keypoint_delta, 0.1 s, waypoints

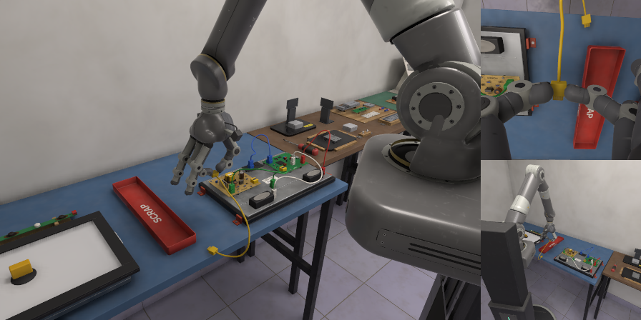R -61 453 788, 0 100 -2, -78 -2 -63, 12, tips 0 -21 158, 30 95 176, 0 14 160, -30 100 174. Base. Camera 1447, 1 46 89, 100 -3 0

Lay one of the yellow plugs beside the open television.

R486523513490499498509500514t500506496i500501500m500491495r500501500 B500500500
